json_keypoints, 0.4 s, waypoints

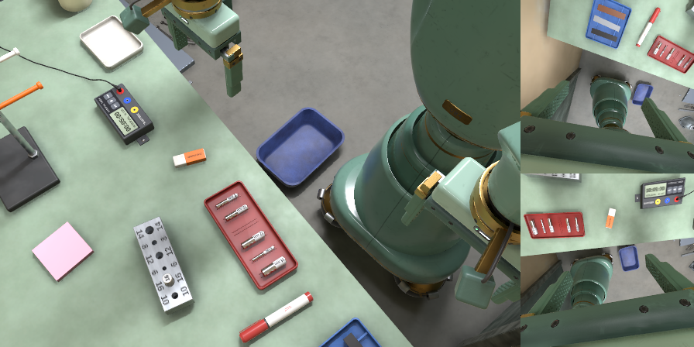R 495 -284 262, 1 1 -100, 0 -100 -1, 110. L 496 140 324, 0 0 -100, 0 -100 0, 110. Camera 758 107 837, -31 -32 -90, -72 69 0
{"right": {"points": [494.1, -284.9, 381.8, 495.1, -219.2, 262.2, 495.1, -349.2, 261.4]}, "left": {"points": [495.1, 139.1, 444.4, 495.5, 74.6, 324.2, 495.6, 204.6, 324.7]}}

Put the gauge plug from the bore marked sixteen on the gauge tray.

{"right": {"points": [496.8, -280.2, 381.6, 496.8, -215.3, 261.6, 496.9, -345.3, 261.7]}, "left": {"points": [497.7, 145.7, 442.5, 497.6, 80.7, 322.5, 497.5, 210.7, 322.5]}}
